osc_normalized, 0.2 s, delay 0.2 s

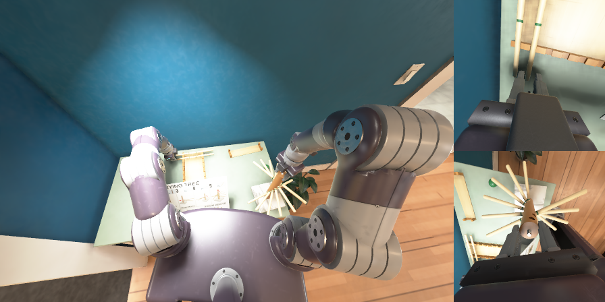R 327 -213 330, 1 -1 -100, -83 -56 0, 37. L 530 404 70, 21 5 -98, -94 -24 -22, 23. Base. Camera 14 7 933, 57 4 -82, 8 -100 0

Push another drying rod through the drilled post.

[0.000, 0.000, 0.000, 0.000, 0.000, 0.000, 0.42, 0.009, 0.002, -0.035, 0.000, 0.000, 0.000, 0.52, 0.000, 0.000, 0.000]
